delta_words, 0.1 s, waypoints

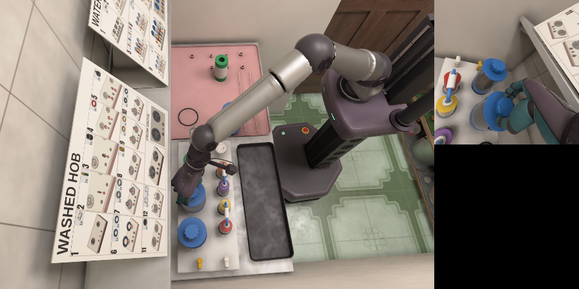R -56 875 190, 0 100 2, -52 1 -85, 40, tips 16 18 124, 23 73 125, 6 73 125, -10 41 58, -21 41 53. Base. Camera 1881, 3 92 38, 100 -3 0

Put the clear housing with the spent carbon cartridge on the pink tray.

R up 8 away 2 tipnear 1 ccw 7 close 14t500529492i499486497m500485495r500500499l500501498 B500500500
